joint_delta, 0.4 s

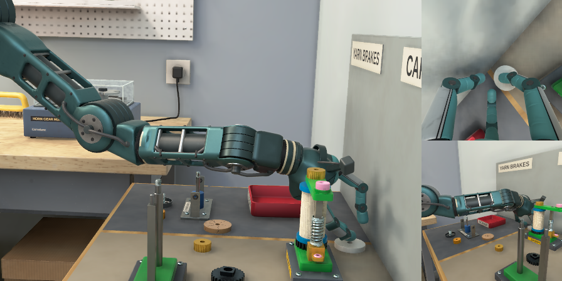R joints 43 49 45 59 -31 116, 670 -431 33, 59 -21 -78, -76 17 -63, 30, tips 0 -23 152, 20 12 152, -20 12 153. Torso joints 596. Camera 105 -1197 365, 36 91 -20, 93 -36 3

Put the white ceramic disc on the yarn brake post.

R499495497503493487499i500500500m500500499
